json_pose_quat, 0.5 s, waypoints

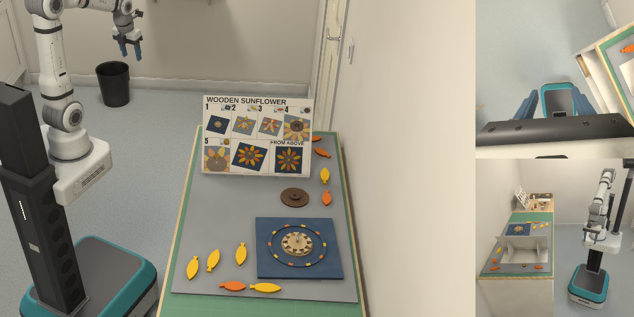R 464 -4 339, 15 0 -99, 0 -100 -1, 60. Base. Camera -1085 -1300 1339, 70 37 -61, 47 -88 1
{"arm": {"position": [0.464, -0.004, 0.339], "rotation": [0.003, -0.997, 0.001, -0.074], "gripper": 0.060}, "base": [0.000, 0.000, 0.000]}

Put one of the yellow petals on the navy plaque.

{"arm": {"position": [0.463, -0.005, 0.339]}, "base": [0.048, -0.005, -0.299]}
